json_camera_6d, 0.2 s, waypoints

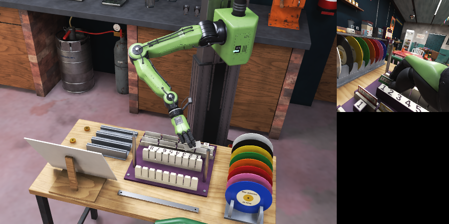R 104 142 1593, 39 88 28, 2 30 -96, 0, tips 15 41 124, 23 53 125, 7 53 125, -10 43 56. Base. Camera 1956, 4 -80 -60
{"arm": {"position": [0.104, 0.142, 1.593], "rotation": [0.921, -0.378, -0.097, 0.021, 0.296, -0.955], "gripper": 0.000, "thumb": [0.015, 0.041, 0.124], "index": [0.023, 0.053, 0.125], "middle": [0.007, 0.053, 0.125], "ring": [-0.010, 0.043, 0.056]}, "base": [0.000, 0.000, 0.000]}

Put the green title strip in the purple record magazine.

{"arm": {"position": [0.129, 0.130, 1.609], "rotation": [0.959, -0.248, -0.136, -0.075, 0.242, -0.967], "gripper": 0.000, "thumb": [0.017, 0.057, 0.118], "index": [0.022, 0.046, 0.123], "middle": [0.006, 0.045, 0.122], "ring": [-0.010, 0.042, 0.056]}, "base": [0.000, 0.000, 0.000]}
